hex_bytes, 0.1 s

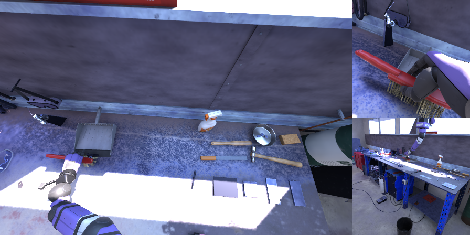R -614 771 36, -42 88 21, 1 -22 97, 30, tips 18 19 122, 20 65 123, 5 63 122, -12 61 119, -28 93 103. Base. Head 5 69. Camera 1712, 0 93 36, 100 0 0

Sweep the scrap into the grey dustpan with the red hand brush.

7F785B8078277FF812D7C800800800800800800800800800800800800800800800800800800800800
